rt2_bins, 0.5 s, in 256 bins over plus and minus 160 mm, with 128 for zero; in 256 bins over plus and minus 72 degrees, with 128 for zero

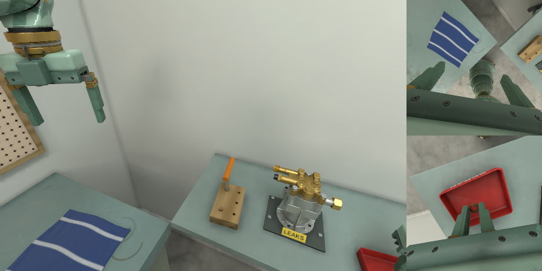R 300 -507 905, -1 1 -100, 56 83 0, 18. L 516 221 1239, 0 0 -100, 0 -100 0, 110. Base. Camera 149 -10 1413, 84 -9 -54, -11 -99 0

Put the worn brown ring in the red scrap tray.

0 128 128 121 128 128 128 255 128 128 128 128 128 128 0 128 128 128
